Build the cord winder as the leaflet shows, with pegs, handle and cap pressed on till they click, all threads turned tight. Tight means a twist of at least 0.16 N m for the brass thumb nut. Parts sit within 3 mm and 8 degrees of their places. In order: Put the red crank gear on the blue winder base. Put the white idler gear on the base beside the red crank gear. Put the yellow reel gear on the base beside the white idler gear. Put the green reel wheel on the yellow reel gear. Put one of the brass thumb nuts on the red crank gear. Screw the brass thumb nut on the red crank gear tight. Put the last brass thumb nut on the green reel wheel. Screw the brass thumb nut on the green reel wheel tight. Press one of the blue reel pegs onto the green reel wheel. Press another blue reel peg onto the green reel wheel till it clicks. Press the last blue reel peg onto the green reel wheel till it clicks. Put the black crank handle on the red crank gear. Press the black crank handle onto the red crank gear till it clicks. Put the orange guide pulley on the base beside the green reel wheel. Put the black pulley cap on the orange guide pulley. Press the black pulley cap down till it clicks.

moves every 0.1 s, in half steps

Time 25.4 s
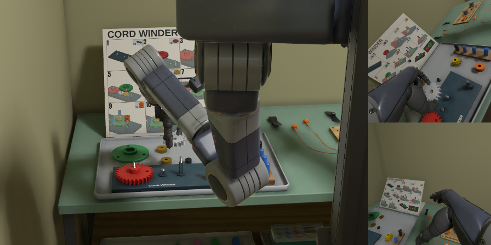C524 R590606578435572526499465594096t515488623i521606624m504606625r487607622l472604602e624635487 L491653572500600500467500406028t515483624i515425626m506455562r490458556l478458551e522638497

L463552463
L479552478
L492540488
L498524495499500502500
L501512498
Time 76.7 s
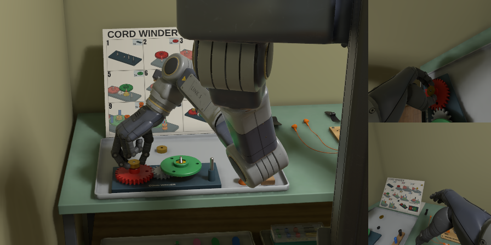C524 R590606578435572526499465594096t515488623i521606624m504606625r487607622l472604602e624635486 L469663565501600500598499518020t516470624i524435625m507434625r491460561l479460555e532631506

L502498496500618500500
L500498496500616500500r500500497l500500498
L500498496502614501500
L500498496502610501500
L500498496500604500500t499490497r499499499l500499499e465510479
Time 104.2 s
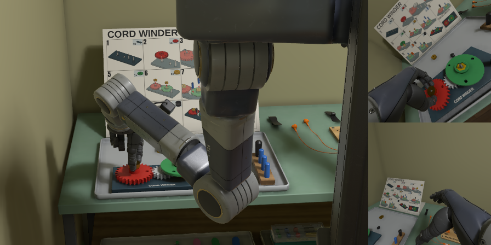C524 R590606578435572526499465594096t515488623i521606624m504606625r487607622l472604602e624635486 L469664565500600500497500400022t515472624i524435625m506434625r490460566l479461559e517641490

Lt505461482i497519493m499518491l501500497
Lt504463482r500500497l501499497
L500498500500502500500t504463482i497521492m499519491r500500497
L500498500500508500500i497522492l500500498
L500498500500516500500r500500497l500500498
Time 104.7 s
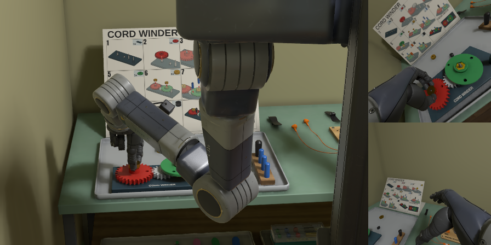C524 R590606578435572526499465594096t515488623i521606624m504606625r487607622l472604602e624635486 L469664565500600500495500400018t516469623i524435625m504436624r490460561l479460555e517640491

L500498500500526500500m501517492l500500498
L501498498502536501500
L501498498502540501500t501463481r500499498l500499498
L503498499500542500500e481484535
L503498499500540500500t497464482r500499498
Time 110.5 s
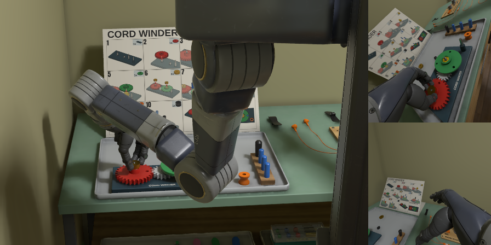C524 R590606578435572526499465594096t515488623i521606624m504606625r487607622l472604602e624635487 L469664565500600500448500415019t520469624i524434625m505437624r490457556l478458550e509636500

Lt501502500i500497500m500497500
Lt500502500i500496500m500496500
Lt499506500i500495500m501495500r500501502l500501501
Lt497506500i500498500m501495500r500503503l500501503
Lt496504500m501498500r500502506l501502506
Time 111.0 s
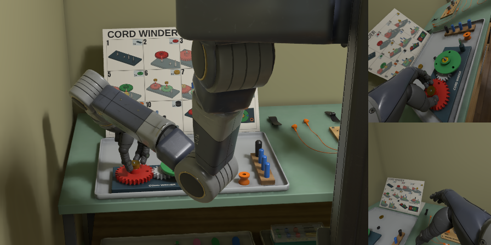C524 R590606578435572526499465594096t515488623i521606624m504606625r487607622l472604602e624635486 L469664565500600500447500415031t519476624i524429625m506430625r490458558l478459552e509636500

L501498498500494500500t496501500r500500504l501501504
L501498498500480500500r500500503
L501498498500464500500r500500502l500500502
L503498497500450500500r500500502
L503498497502446501500m500499500r500500504l501501503
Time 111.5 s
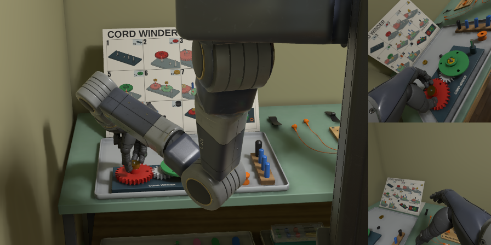C524 R590606578435572526499465594096t515488623i521606624m504606625r487607622l472604602e624635487 L469664565500600499470499405032t516477624i524429625m506430625r490459563l478460557e513638496

L501498498502454501500t500490498i499505499m500504499r500500502
L501498498500470500500t499499500i500502500m500501500r500501502
Lt499497501i500504501m500503501l500500501
Lt500504501i500503501m500503501
Li500505500
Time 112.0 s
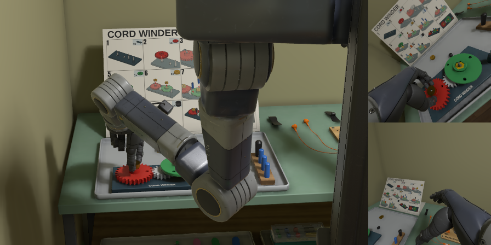C524 R590606578435572526499465594096t515488623i521606624m504606625r487607622l472604602e624635487 L469664565500600500493500400025t515473624i524433626m506433625r490460566l479461560e516640491

Li500501500m500505500
Lt501484496i499509497m500507497r500499499l500500499
Lt503466488i497517494m500514493r500500497l501500497
Lt506455477i496525490m499521489
Lr500500497l501499497
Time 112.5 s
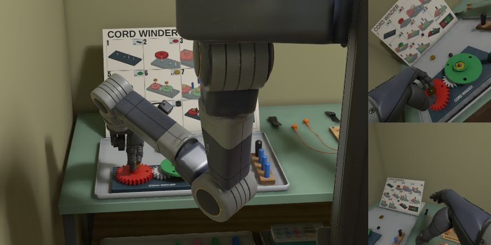C524 R590606578435572526499465594096t515488623i521606624m504606625r487607622l472604602e624635487 L469664565500600500493500400019t516470623i523435625m506436624r490460564l479461557e516640491

Lt505458478i497525490m499521490r500500497l501499497
Li498526489r500500497
L501498498500506500500r500500497l500500498
L503498499500516500500i493523490r500499497l500500498
L500498500500524500500i489516493m500522489l500500498e493492523
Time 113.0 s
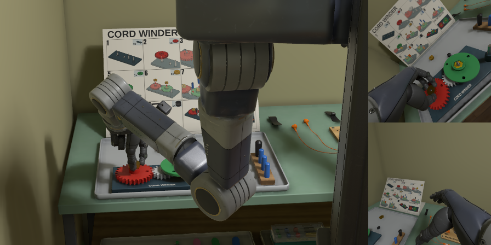C524 R590606578435572526499465594096t515488623i521606624m504606625r487607622l472604602e624635487 L469664564500600500487500401014t517468623i531442624m504436625r490460559l479460554e516640492

L500498500500532500500
L498498499502538501500i493520491r500499498l500499498
L496498500502538501500
L496498500500534500500t502460478i494522490
L497498501500530500500i494523489r500499499l500499499
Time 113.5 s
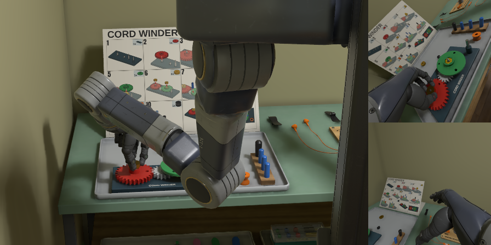C524 R590606578435572526499465594096t515488623i521606624m504606625r487607622l472604602e624635487 L469664564500600500457500410014t520467623i524436625m499439624r490459557l478459551e511637499

L497498501502522501500
L497498501501512503500t497461478i500527488m506519489r499499499l500499500
hold
Lt495461479i501525490
hold
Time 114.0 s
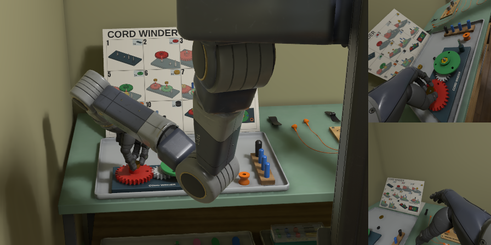C524 R590606578435572526499465594096t515488623i521606624m504606625r487607622l472604602e624635487 L470664564500600500447500415013t522467623i522437625m499439624r490458556l478458551e509636500

Lt493462479m506520489r500499500
hold
Lt492461478i503526489
hold
hold
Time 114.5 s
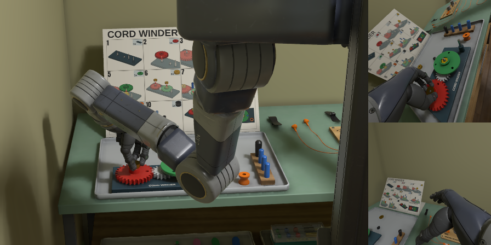C524 R590606578435572526499465594096t515488623i521606624m504606625r487607622l472604602e624635487 L470664564500600499447500415012t521467623i525440624m500438624r490457556l478458551e509636500

Lt491461478i495519491m505522487
Li494517492
L500500500500500500500
L498500499i497519492m502523488
hold
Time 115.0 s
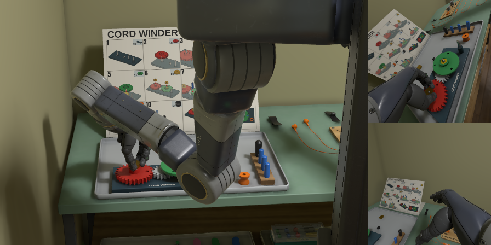C524 R590606578435572526499465594096t515488623i521606624m504606625r487607622l472604602e624635487 L471664564501600499447500415013t517467623i523443623m507434625r490457556l478458551e509636500

Lt494462478i498515493m498523489
Lt506462478i498510495m493521490
hold
Lt506462478i499505498m495525488
Lt504464481i499506498
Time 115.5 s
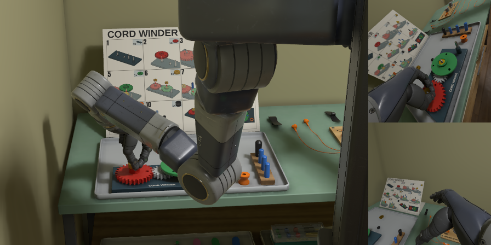C524 R591606577435571526499465594096t515488623i521606624m504606625r487607622l472604602e624635487 L471664563501600499446499416003t517462622i522454619m509434625r490457556l478458551e509636500

L485498509t501482493i499502499m497513496
L485496509t498501499i500499499m497500500
L485498511t498503499i500497500m496498500
L485498511t498504499i501495500m499498499
Lt498503499i501494501m499497499
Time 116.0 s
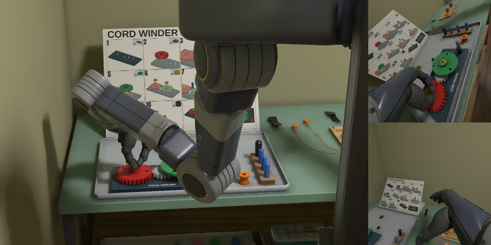C524 R591606577435571526499465594096t515488623i521606624m504606625r487607622l472604602e624635487 L471664563501600498446499416009t517467622i522454618m509431626r490457556l478458551e509636500

Lt498508501i502485505m499494500r500502502l500501502
Lt499510502i502478507r500502504l500501503
Lt499507502i502472508m498497500r501503504l501502505
Li502468509m499502500r500501506l501501503
Li500470506m499504499l501502504
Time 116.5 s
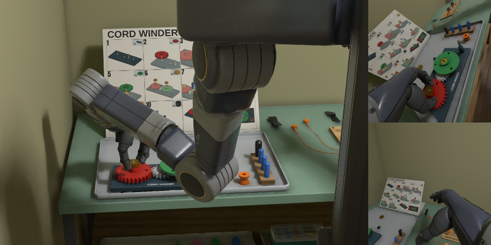C524 R590606578435572526499465594096t515488623i521606624m504606625r487607622l472604602e624635487 L469663565500600500447500415035t515477624i525427626m507425625r490460561l478460555e508636501

Lt500500501i499496501m500504500r500500504
Li499509499l501501503
Li500512499r500500502l500500502
hold
hold
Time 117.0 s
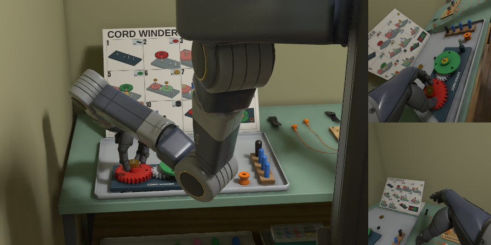C524 R590606578435572526499465594096t515488623i521606624m504606625r487607622l472604602e624635487 L469664565500600500447500415033t515477624i524429626m507428626r490460566l479461559e509636501

Lm499502499
hold
Lm500502499
Lm500502500
L500496496
Lm500503500
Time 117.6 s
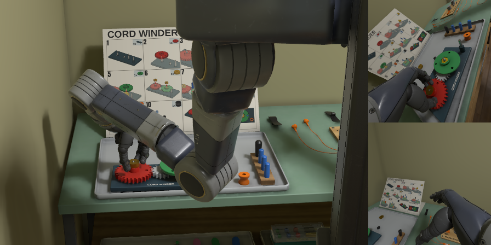C524 R590606578435572526499465594096t515488623i521606624m504606625r487607622l472604602e624635487 L469664565500600499447500415033t515477625i524429626m506428626r490460566l478461559e509636501

hold
Lm500504499
hold
L501494498m500504498
L501482498
L503470503502498501500t500504500i500496500m500500498
L512474524502492501500
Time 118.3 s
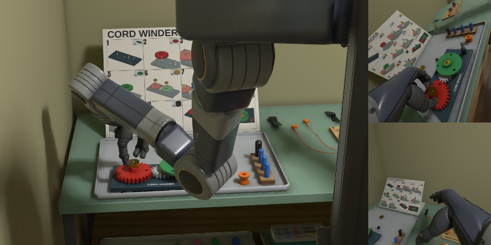C524 R590606578435572526499465594096t515488623i521606624m504606625r487607622l472604602e624635487 L469660566500600500448500414035t515479625i524427626m506430624r490460566l478461559e508635502

L518484544500484500500m500496501
L519490547500474500500m500497501
L516494539502466501500m500497501
L515496537503462499500
L516496539503462499500
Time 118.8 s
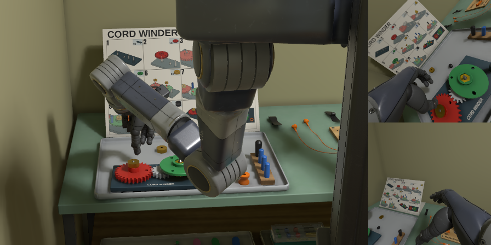C524 R590606578435572526499465594096t515488623i521606624m504606625r487607622l472604602e624635487 L474658578501600501474501403040t515480625i524426626m506426625r490460566l478461559e513635503

L518496544502462501500
L521498550502462501500
L521500550504464502500
L519502547504464502500
L517504542502462501500
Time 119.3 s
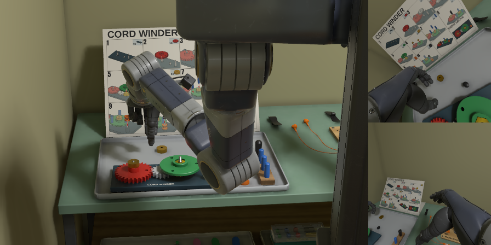C524 R590606578435572526499465594096t515488623i521606624m504606625r487607622l472604602e624635487 L478658592500600502509502400040t515480625i524425626m506425625r490460566l478461559e519634504

L516506539502462501500
L514508534502464501500
L513512531504468502500
L514526534502478501500
L514538534500490500500
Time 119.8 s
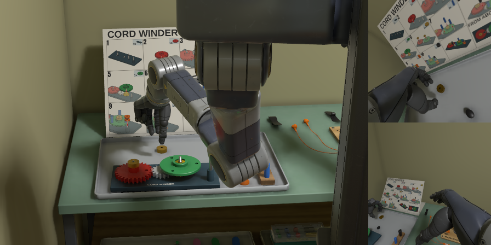C524 R590606578435572526499465594096t515488623i521606624m504606625r487607622l472604602e624635487 L482664602499600503536503407040t515480625i524425626m506425625r490460566l478461559e523632507

L510536524
L505528509
L502516501502500501500
L501506498
hold
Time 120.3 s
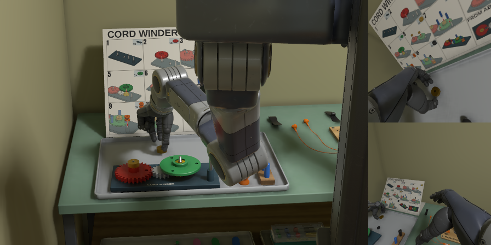C524 R590606578435572526499465594096t515488623i521606624m504606625r487607622l472604602e624635487 L483669604498600504536504407040t515480625i524425626m506425625r490460566l478461559e523632508

hold
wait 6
L503500499
L507502499
L505504498
L503506499t500499500i500501500
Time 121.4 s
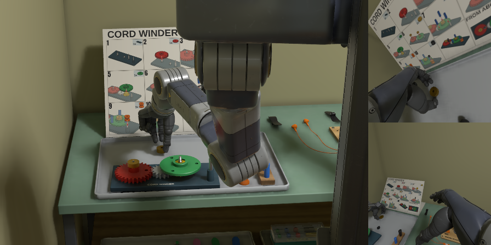C524 R590606578435572526499465594096t515488623i521606624m504606625r487607622l472604602e624635487 L484670605498600504536504407040t515480625i524426626m506425625r490460566l478461559e523632507

L501510498t501494499i500503499m500502499r500500499
L499510497t500495500i500505500m500504500r500499500
L499508497t500495500i500505500m500504500r500500501
L501506498t500497500i500504500m500504500r500500501
L501504498t500496500i500505500m500504500
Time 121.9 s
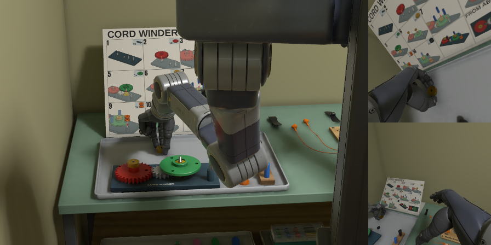C524 R590606578435572526499465594096t515488623i521606624m504606625r487607622l472604602e624635487 L484673605498600504536504407028t515474624i524432625m506430625r490460567l478461560e523632507

Li500505500m500504500
L501500498501500498500t500496500i500505500m500504500
L501500498t500495500i500501500m500504500e507496505
Lt500500499m500504501
Lt500498499i500503499m500501500r500500499
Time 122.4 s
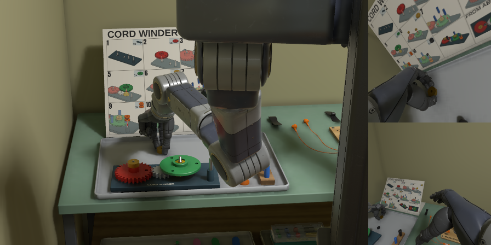C524 R590606578435572526499465594096t515488623i521606624m504606625r487607622l472604602e624635487 L484673605499600504536504407023t515473624i524435626m506435626r490460567l478461560e524632507

Lt501492498i499506499m500502499r500500498l501500499
Lt501486497i499507498m500504497r500500497l501500497
Lt501483496i499507498m500506497r500500497
Lr500500497l501500497
Lt501487497i499506499m500505499r500500497
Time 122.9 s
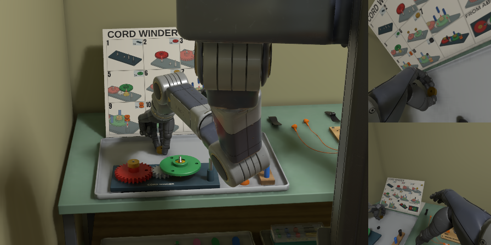C524 R590606578435572526499465594096t515488623i521606624m504606625r487607622l472604602e624635487 L484673605499600504536504407021t515472624i524437625m506435625r490460562l479461556e524632507

Lt501489498i499505499m500504499r500500497l501499498
L501496498t501487496i499506498m500505498r500500497l500500498
L501486498t502485496i499507498m500506497l500500498
L502468494t501488497i499506498r500499497l500500498
L504442484t501491498i499505499m499505499l500499498
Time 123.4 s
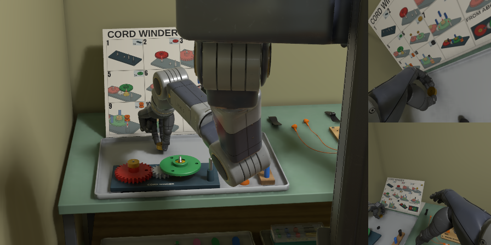C524 R590606578435572526499465594096t515488623i521606624m504606625r487607622l472604602e624635487 L484669604499600504536504407021t515471624i524436625m507435625r490460558l479461553e524632507

L509428473500494500500
L511440468500474500500t501489497m500505498r499499498l500499499
L511462468500452500500t501488497i499507498l500499499
L510478470500438500500t501486496m500506497r500499499
L510486472500434500500r500498499l500499499
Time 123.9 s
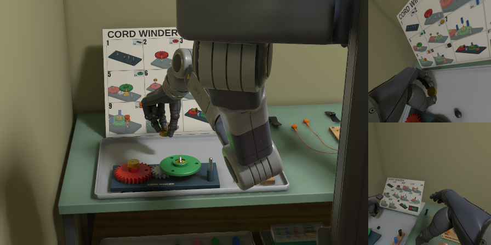C524 R590606578435572526499465594096t515488623i521606624m504606625r487607622l472604602e624635487 L487657596498600504568504427020t515471624i524437626m506435625r490458556l478459551e530633505

L508488471500432500500i498507498
L509490469498430499500
L512492466498430499500
L513494464500432500500
L512496462499432502500
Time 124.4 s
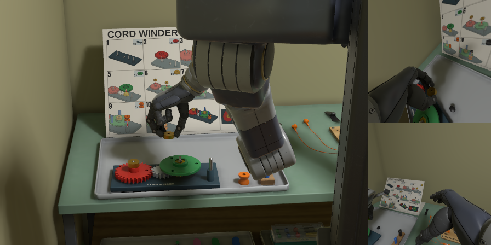C524 R590606578435572526499465594096t515488623i521606624m504606625r487607622l472604602e624635487 L489655587497600502598504482020t515471624i524436626m506435625r490457556l478458550e536629507

L512498460498432499500
L512500462498432499500
L511500463500432500500
L510500465500432500500
L511500468500432500500t501488497i499506498m500505498
